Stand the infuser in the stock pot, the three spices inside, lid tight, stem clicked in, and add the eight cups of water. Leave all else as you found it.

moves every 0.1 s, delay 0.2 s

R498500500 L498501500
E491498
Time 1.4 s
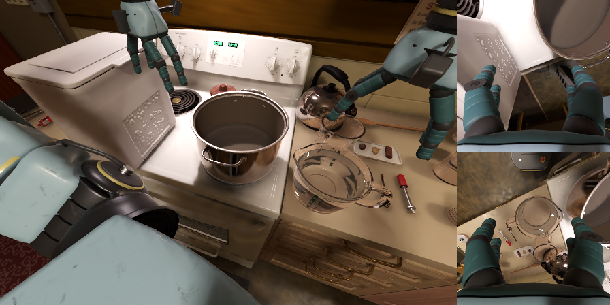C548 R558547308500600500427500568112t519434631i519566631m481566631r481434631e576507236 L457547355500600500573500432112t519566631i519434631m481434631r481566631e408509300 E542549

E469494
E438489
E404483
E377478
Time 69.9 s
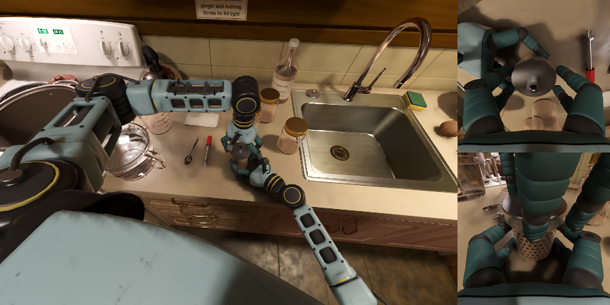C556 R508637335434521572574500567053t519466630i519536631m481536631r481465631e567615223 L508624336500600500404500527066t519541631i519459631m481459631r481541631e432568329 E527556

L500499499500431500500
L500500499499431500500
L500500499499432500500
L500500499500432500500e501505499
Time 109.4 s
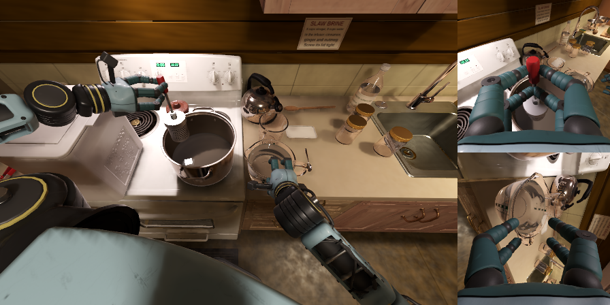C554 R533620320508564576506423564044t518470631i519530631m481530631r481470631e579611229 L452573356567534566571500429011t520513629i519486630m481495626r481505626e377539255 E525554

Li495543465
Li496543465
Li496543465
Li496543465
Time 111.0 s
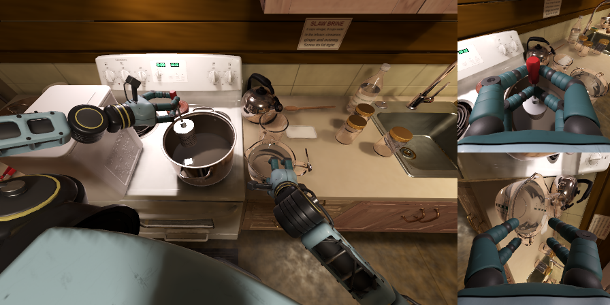C554 R533620320508564576506423564044t518470631i519530631m481530631r481470631e579611228 L457595360557534574579500439011t520513629i519486630m481495626r481505626e377538274 E525554

L497558498i496543465
L497552498i496543465
L498539498i496543465
L498528498i496543465
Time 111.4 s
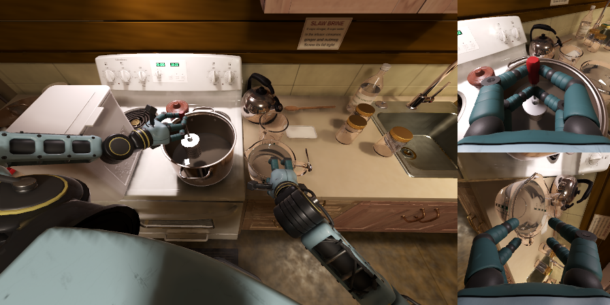C554 R534620320508564576506423564044t518470631i519530631m481530631r481470631e579611228 L458614361555534576581500441011t520513629i519486630m481495626r481505626e379546286 E525554

L498519499i496543465
L497514499i496543465
L497509499i496543465
Li496543465
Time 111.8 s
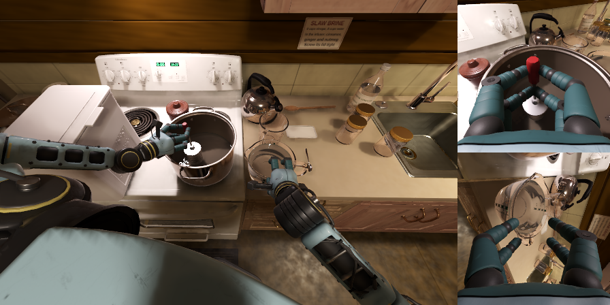C554 R534620320508564576506423564044t518470631i519530631m481530631r481470631e579611228 L458622360555534576581500441011t520513629i519486630m481495626r481505626e380550290 E525554

Li496543465
Li496543465
Li496543465
Li496543465
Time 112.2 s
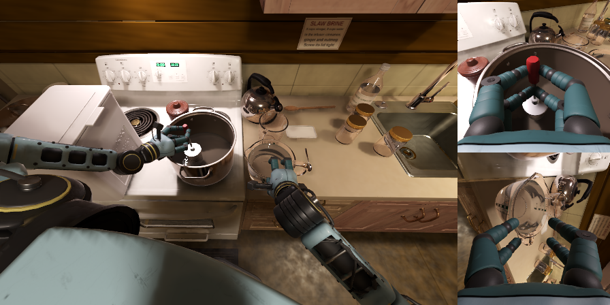C554 R533620320508564577506423564044t518470631i519530631m481530631r481470631e579611229 L457622361555534576581501441011t520513629i519486630m481495626r481505626e380550291 E525554

Li496543465
Li496543465
Lt499483492i498527484m500520487r500480487
L498504501t500498499i500503499m500502499r500498499
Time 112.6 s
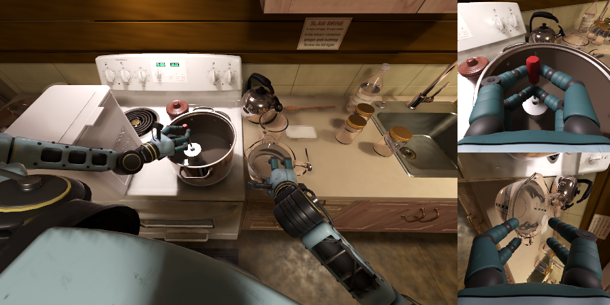C554 R533620320508564577506423564044t518470631i519530631m481530631r481470631e579611229 L457622361555534576581501441011t520513629i519486630m481495626r481505626e380550291 E525554

Lt500502500i500498500m500498500r500502500
Lt500504500i500496500m500496500r500504500
L497504500t499506500i500495500m500492501r500508501
Lt499507501i500494501m500489503r500511503
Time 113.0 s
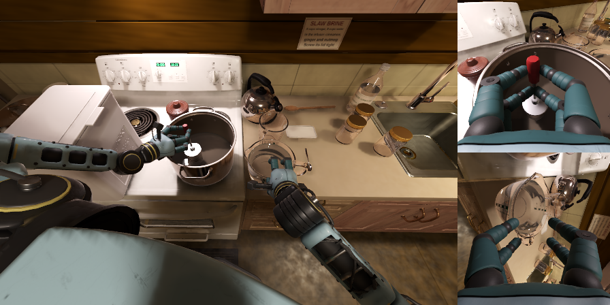C554 R533620320508564577506423564044t518470631i519530631m481530631r481470631e579611229 L458623361555534576581501441015t520515629i519484630m481493627r481507627e381550291 E525554

Lt499508502m500489504r500511504
Lt499507502m500491503r500509503
Lt498505502m500494502
Lt499500500r500504501
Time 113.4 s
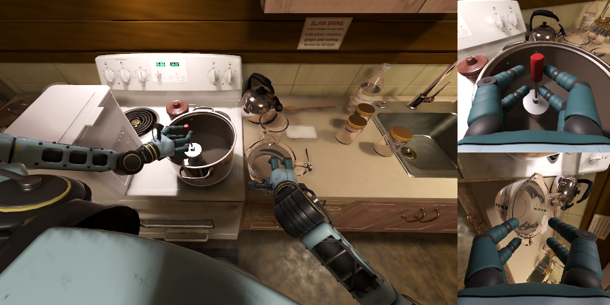C554 R533620320508564577506423564044t518470631i519530631m481530631r481470631e579611229 L458623360555534576581500441031t519525631i519478631m481482630r481518630e381550291 E525554

L497497499t500500499i500496500m500494500r500506500
L495490496t501499499m500495500r500505500
L493482492
L490475489
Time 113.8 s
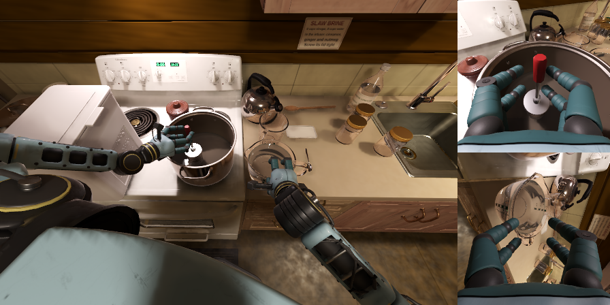C554 R533620320508564576506423564044t518470631i519530631m481530631r481470631e579611228 L457623360555534576581500441033t518526631i519476631m481477631r481523631e380550290 E525554

L490473488
L491475490
L493482493
L494490496
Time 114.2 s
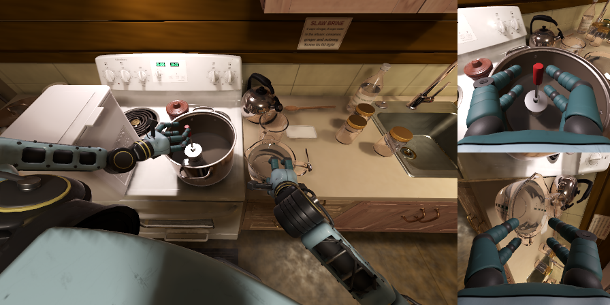C554 R534620320508564577506423564044t518470631i519530631m481530631r481470631e579611229 L455614357555535576581500441036t519526631i519474631m481474631r481526631e378543282 E525554

hold
hold
hold
hold
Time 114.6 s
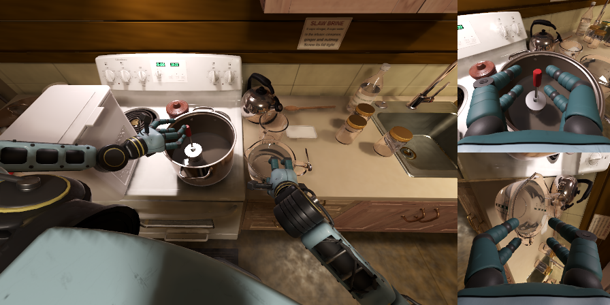C554 R533620320508564576506423564044t518470631i519530631m481530631r481470631e579611229 L454610356555534576581500441036t519526631i519474631m481474631r481526631e378541279 E525554

hold
hold
L496503500
L495503501
L495503501
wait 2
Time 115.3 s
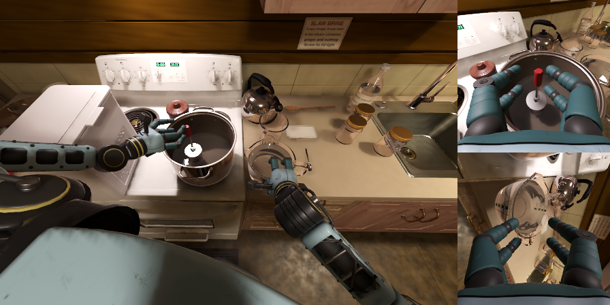C554 R533620320508564576506423564044t518470631i519530631m481530631r481470631e579611229 L453611356555534576581500441036t519526631i519474631m481474631r481526631e378541280 E525554

hold
L503490507500502500500t500502500i500498500m500498500r500502500
L509478516500504501500
L518465527499507501500r500502500
L526459532498511501500
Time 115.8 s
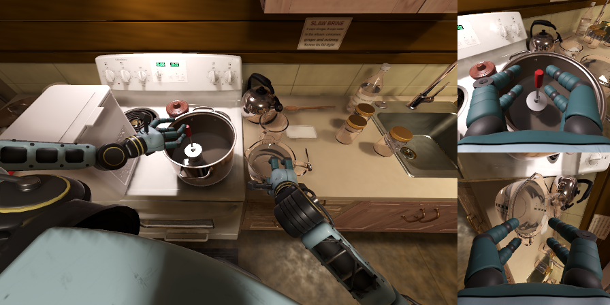C554 R534620320508564577506423564044t518470631i519530631m481530631r481470631e579611229 L456607359557535574579501439039t519528631i519473631m481473631r481527631e378541280 E525554

L533459529496515500500
L537464521494520501500
L540476509493527504500
L541487498493533508500
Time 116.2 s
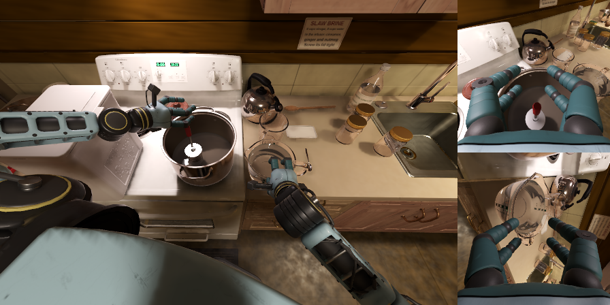C554 R533620320508564576506423564044t518470631i519530631m481530631r481470631e579611229 L466595368567539564569499428039t519528631i519472631m481472631r481528631e379540285 E525554

L538496491497537515500
L533502489502537522500
L527509494509533530500
L524515502513527534500e530566540
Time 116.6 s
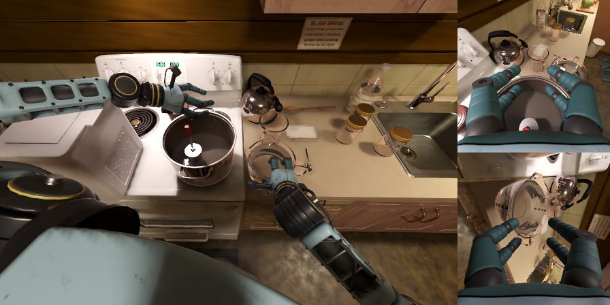C554 R533620320508564576506423564044t518470631i519530631m481530631r481470631e579611228 L481592365579553531534503406039t519528631i519472631m481472631r481528631e383546296 E525554

L528519508515520534500e542563544
L536521508515517532500e555554547
L546525504513515529500
L553528500510513527500
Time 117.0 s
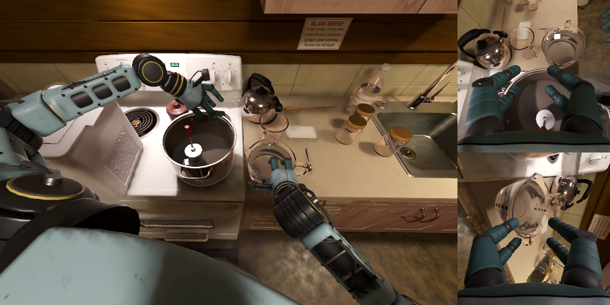C554 R534620320508564576506423564044t518470631i519530631m481530631r481470631e579611228 L493600366559578520498526404039t519528631i519472631m481472631r481528631e395566309 E525554

L556532498507510524500
L557534497503508522500
L555534499501505521500
L554533502499502519500
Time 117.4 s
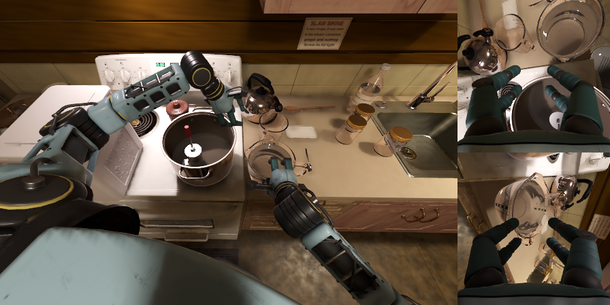C554 R533620319508564576506423564044t518470631i519530631m481530631r481470631e579611228 L508609366540589520480530407039t519528631i519472631m481472631r481528631e418577322 E525554

L553531504499499518500
L552529503499498516500
L550527499499498515500
L546525495499500513500
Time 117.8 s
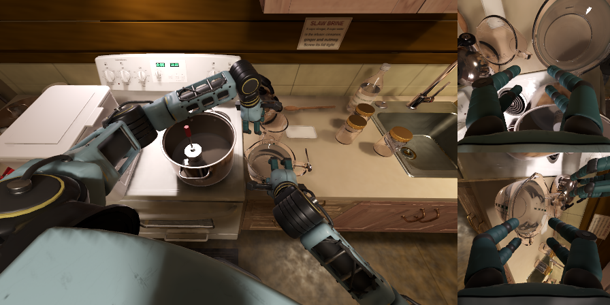C554 R533620319508564576506423564044t518470631i519530631m481530631r481470631e579611228 L526620367520596517474522406039t519528631i519472631m481472631r481528631e444578327 E525554

L538521492500501510500
L528516491501502508500
L515509494
L506504497
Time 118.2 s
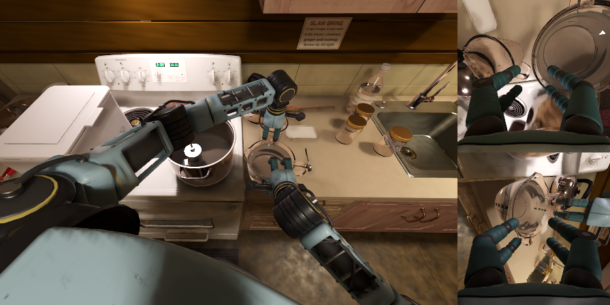C554 R533620319508564576506423564044t518470631i519530631m481530631r481470631e578611228 L539628366506599516471517406039t519528631i519472631m481472631r481528631e465576324 E525554

hold
hold
hold
hold
